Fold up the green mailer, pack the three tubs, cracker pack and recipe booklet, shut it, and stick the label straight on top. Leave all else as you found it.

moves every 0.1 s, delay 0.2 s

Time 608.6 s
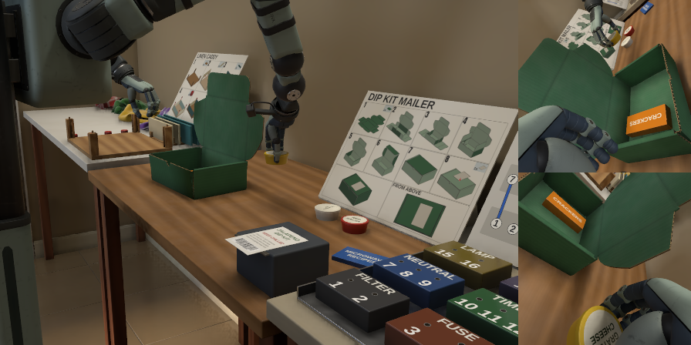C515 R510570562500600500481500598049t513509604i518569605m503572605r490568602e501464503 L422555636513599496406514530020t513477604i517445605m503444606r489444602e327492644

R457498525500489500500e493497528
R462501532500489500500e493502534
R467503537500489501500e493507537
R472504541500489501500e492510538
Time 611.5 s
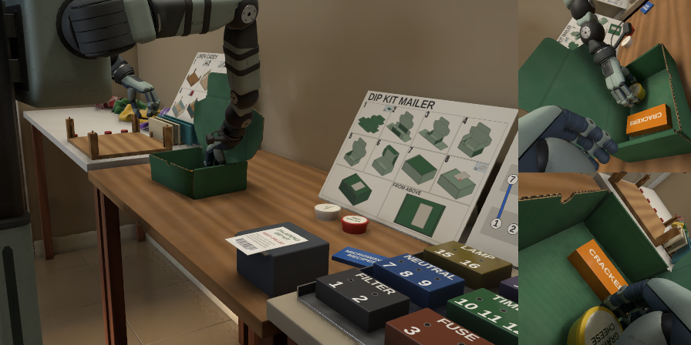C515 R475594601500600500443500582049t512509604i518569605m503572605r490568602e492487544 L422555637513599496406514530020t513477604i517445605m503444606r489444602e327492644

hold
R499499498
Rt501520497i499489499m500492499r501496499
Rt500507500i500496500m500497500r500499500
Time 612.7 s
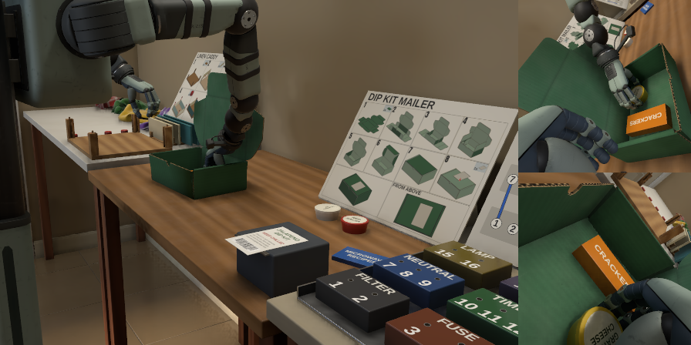C515 R475596601500600500443500582056t512506604i518573605m503575605r490572602e492489545 L422555637513599496406514530020t513477604i517445605m503444606r489444602e327492644

Rt500496500m500503500
Rm501500500
Rt500501500m500498500
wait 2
Rm500499500
hold
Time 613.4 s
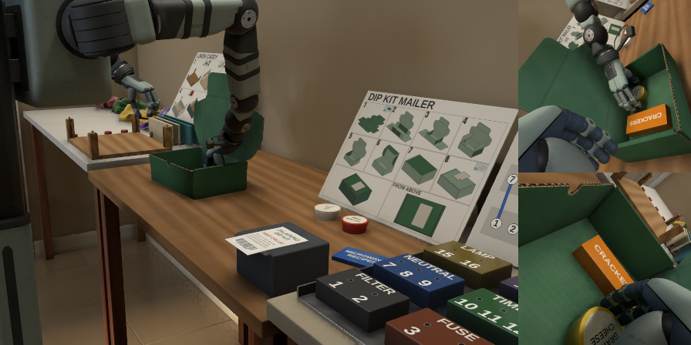C515 R475596601500600500443500582070t513498604i518581605m503581606r490581602e492488545 L422555637513599496406514530020t513477604i517445605m503444606r489444602e327492644

hold
R500478499
R500456499
R501446497e498456486
R504451492e499461482
R515464480500502500500e504470476
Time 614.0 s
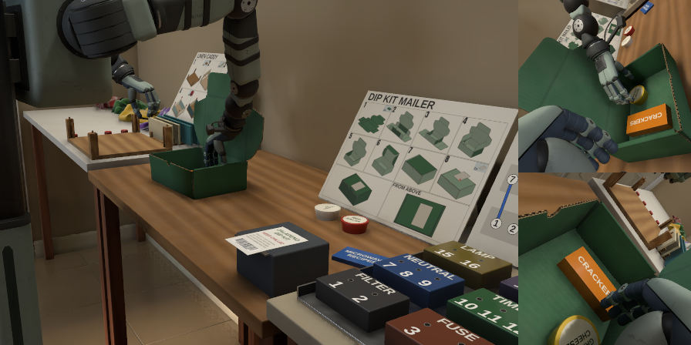C515 R475584601500600500443500582070t513498604i518581605m503581606r490581602e492481543 L422555637513599496406514530020t513477604i517445605m503444606r489444602e327492644

R527478468500505500500e510480470
R532490461499506500500e513488467
R533495459500506500500e512492468
R534496459500507500500e511495467
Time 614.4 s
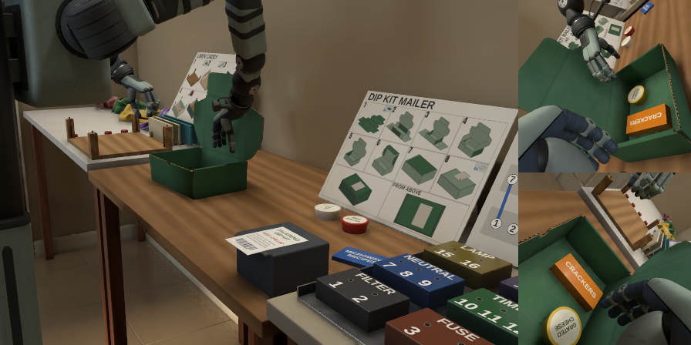C515 R483571592501600500447500585070t513498604i518581605m503581606r490581602e493467533 L422555637513599496406514530020t513477604i517445605m503444606r489444602e327492644

R533497459500507500500
R533497459500506500500
R534497459500506500500
R534497459499506500500
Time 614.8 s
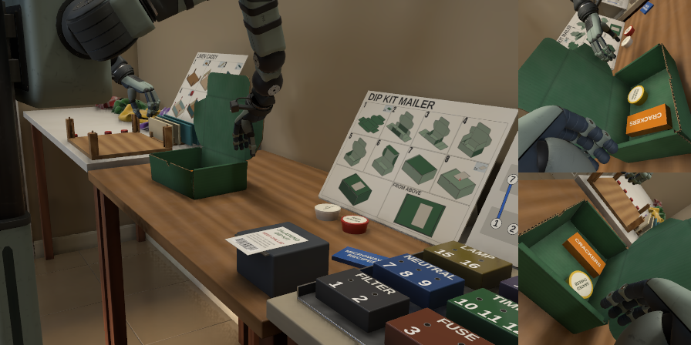C515 R497570575500600500456500590070t513498604i518581605m503581606r490581602e498464518 L422555636513599496406514530020t513477604i517445605m503444606r489444602e327492644

R534497459499506500500
R536498461500507500500
R537499463500507500500
R540501466500509500500
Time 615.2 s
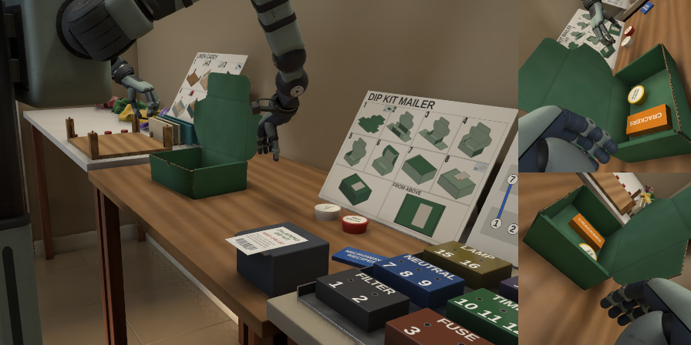C515 R512568558500600500464500593070t513498604i518581605m503581606r490581602e500463504 L422555636513599496406514530020t513477604i517445605m503444606r489444602e327492644

R542503469500510500500
R544506473500512500500
R544510477500512500500
R535523483500509500500
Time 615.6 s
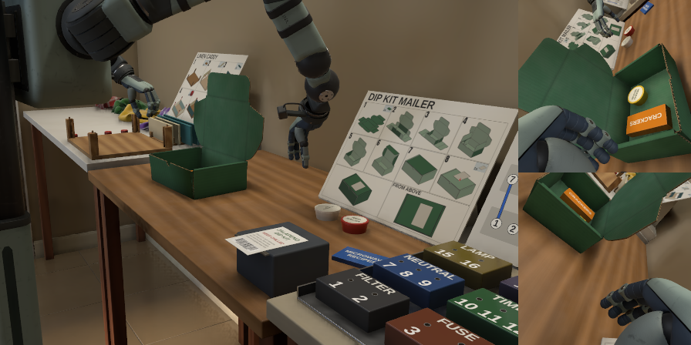C515 R529569544500600500477500597070t513498604i518581605m503581606r490581602e502466494 L422555636513599496406514530020t513477604i517445605m503444606r489444602e327492644

R522533489500505499500
R510524494
R502508498
hold
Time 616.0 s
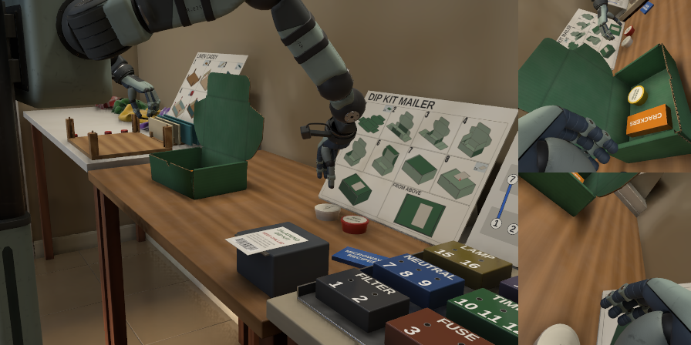C515 R542580538500600500488500599070t513498604i518581605m503581606r490581602e506479491 L423555636513599496406514530020t513477604i517445605m503444606r489444602e327492644

hold
hold
hold
hold
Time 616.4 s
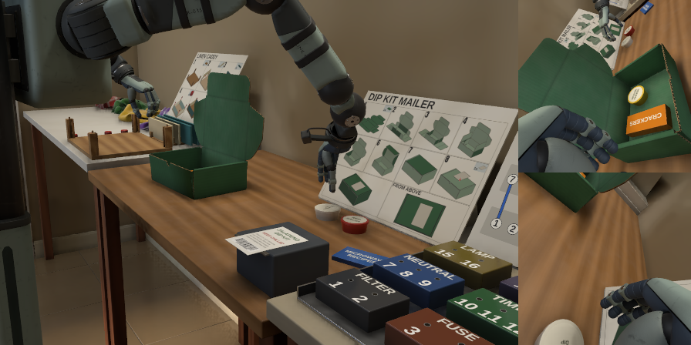C515 R542580538500600500488500599070t513498604i518581605m503581606r490581602e506480491 L422555636513599496406514530020t513477604i517445605m503444606r489444602e327492644

R499499501
hold
R499499500
hold
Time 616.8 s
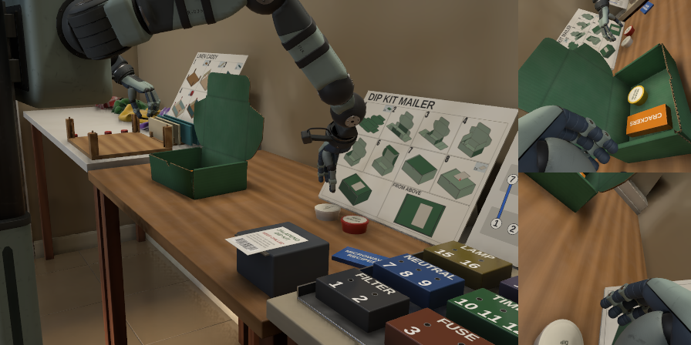C515 R542580538500600500488500599070t513498604i518581605m503581606r490581602e506480491 L423555636513599496406514530020t513477604i517445605m503444606r489444602e327492644

hold
R499510499t500497500i499503500m500503500r500504500
R499520499t500496500i499504500m500504500
R499523500
R499519500i500501500
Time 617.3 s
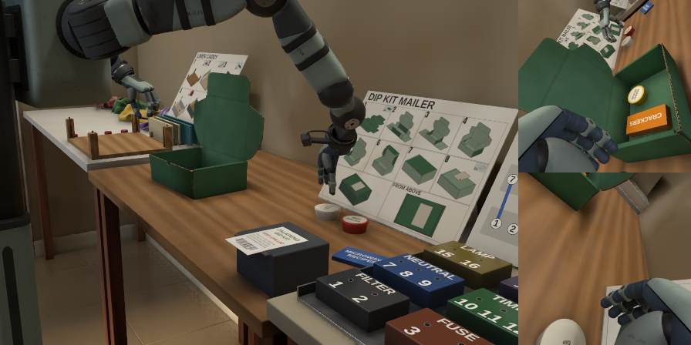C515 R542583538500600500488500599073t512497604i518582605m503582606r489583602e507482492 L422555636513599496406514530020t513477604i517445605m503444606r489444602e327492644

R499517499
R499515499
R499515500
R499515500
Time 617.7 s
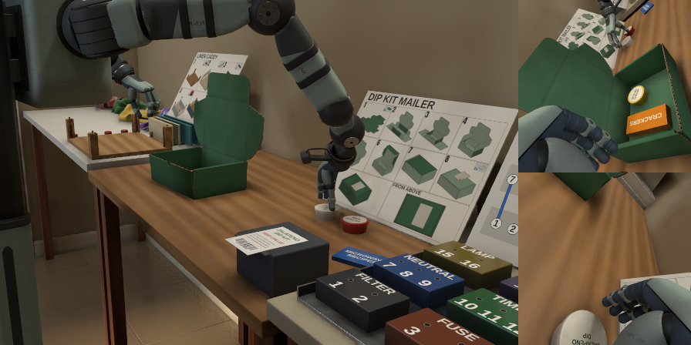C515 R542592538500600500488500599078t512494604i517584605m503584606r489584602e508489493 L423555636513599496406514530020t513477604i517445605m503444606r489444602e327492644

R499509499
R499503499
hold
hold
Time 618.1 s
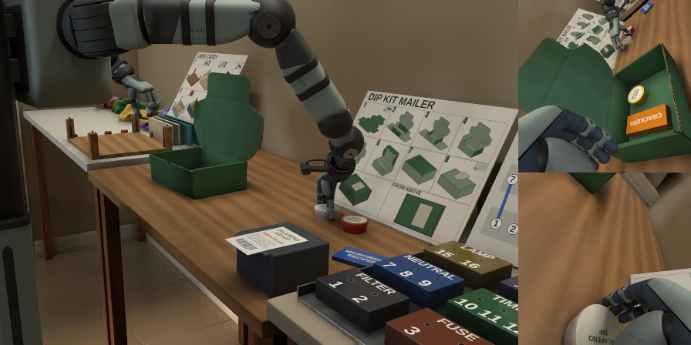C515 R542597538500600500488500599078t512494604i517584605m503584606r489584602e508494494 L423555636513599496406514530020t513477604i517445605m503444606r489444602e327492644

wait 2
R499485499
R498471499e498475493
R491461501e495464490
R483462501
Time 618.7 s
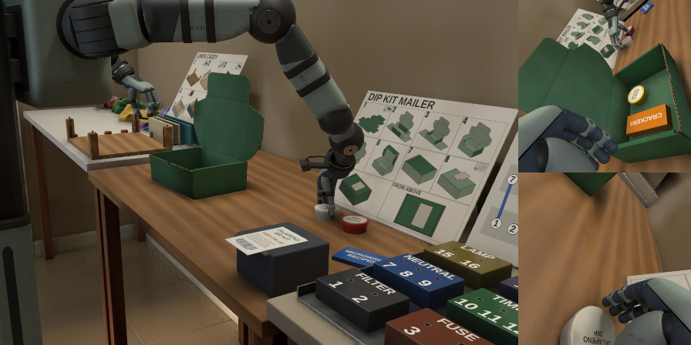C515 R542593538501600500488500599078t512494604i517584605m503584606r489584602e508493494 L423555636513599496406514530020t513477604i517445605m503444606r489444602e327492644

R487474501
R494490500
hold
hold
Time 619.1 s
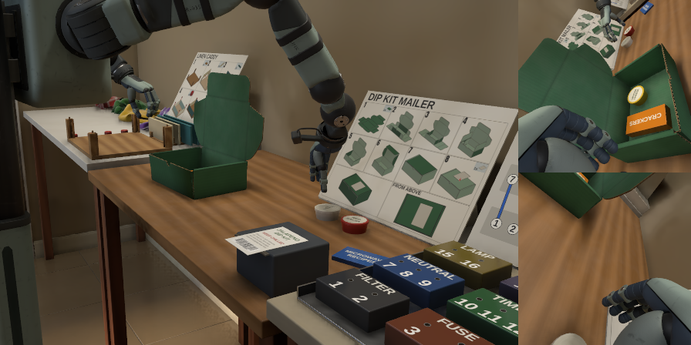C515 R537580539501600500488500599078t513494604i517584605m503584606r489584602e506478490 L422555636513599496406514530020t513477604i517445605m503444606r489444602e327492644

hold
hold
hold
R499499499
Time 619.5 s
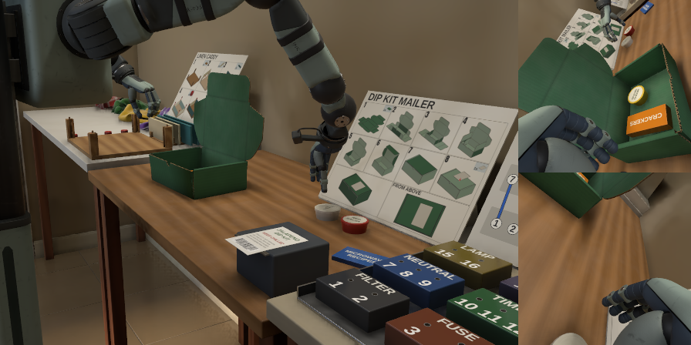C515 R537581539500600500488500599078t513494604i517584605m503584606r489584602e506478490 L423555636513599496406514530020t513477604i517445605m503444606r489444602e327492644

R499499499
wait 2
R505508498
R511517498
R510521498
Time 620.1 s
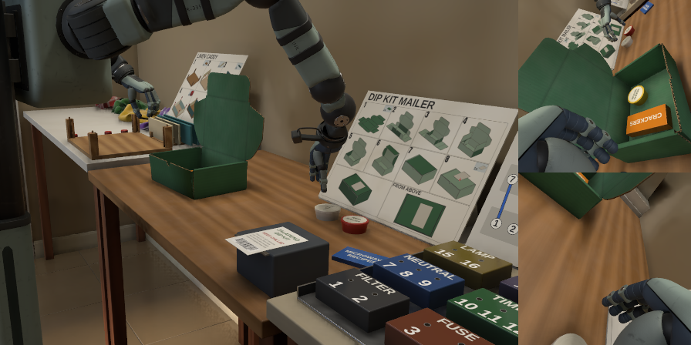C515 R537580538500600500488500599078t513494604i517584605m503584606r489584602e506478490 L423555636513599496406514530020t513477604i517445605m503444606r489444602e327492644

R506520499
R502518499
R500516499
R499516499
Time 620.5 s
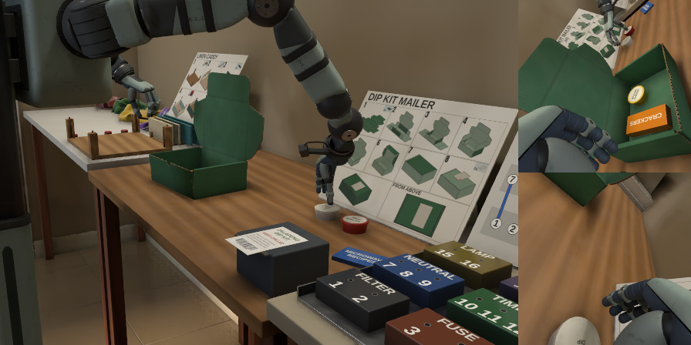C515 R541589538500600500488500599078t513494604i517584605m503584606r489584602e508487492 L423555636513599496406514530020t513477604i517445605m503444606r489444602e327492644

R499516500
R499510500
hold
hold
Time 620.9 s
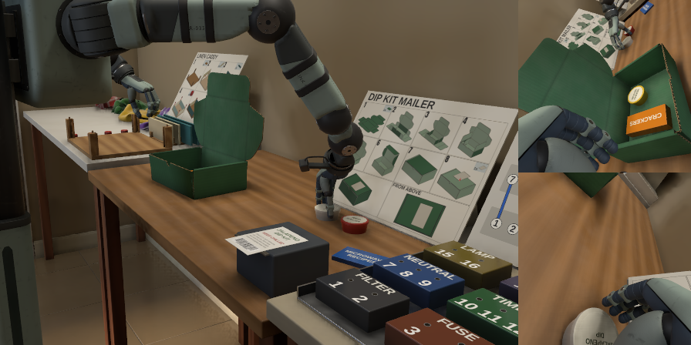C515 R541596538500600500488500599078t513494604i517584605m503584606r489584602e508493494 L422555636513599496406514530020t513477604i517445605m503444606r489444602e327492644

R499499499
Rt500502500i500498500m500499500r500499500
Rt500506500i500495500m500496500r500496500
hold
Rt500505500i500496500m500496500r500496500
Rt500505500i500496500m500496500r500496500
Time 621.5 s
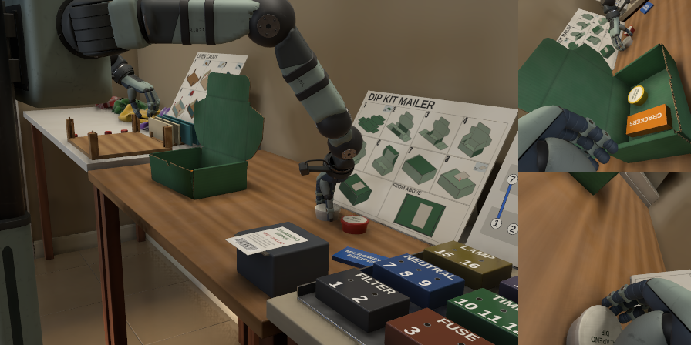C515 R541597538501600500488500599074t513496604i517582606m503583606r490583602e508494494 L422555636513599496406514530020t513477604i517445605m503444606r489444602e327492644

Rt500506500i500496500m500495500r500496500
Ri500496500r500496500
Rt500505500i500496500m500495500r500496500
Rt500505500i500496500m500495500r500495500
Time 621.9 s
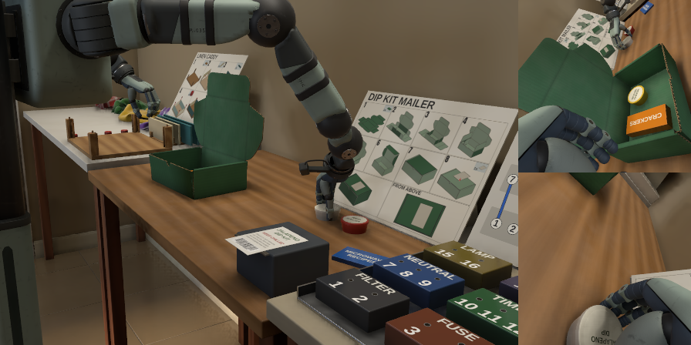C515 R541597538500600500488500599060t513504604i517576605m503577606r490578602e508494494 L422555636513599496406514530020t513477604i517445605m503444606r489444602e327492644

Rt500505500i500496500m500495500r500495500
Rt500501500i500496500m500495500r500495500
Ri501500500m500500499r500495500
Rt500510500i500496500m500498500
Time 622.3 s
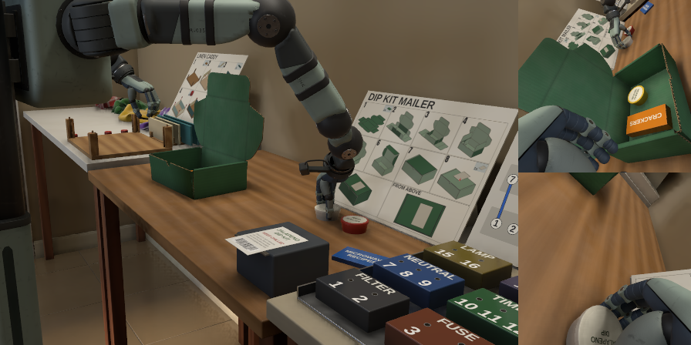C515 R541597538500600500488500599053t513507604i517572605m503573606r490572602e508494494 L422555636513599496406514530020t513477604i517445605m503444606r489444602e327492644

Rt501521497i500491499m500496499
Rt502528495i499486499m500492499
Rt501525495m501491499r500496499
Rt501526494i499484498m501489498r500495499
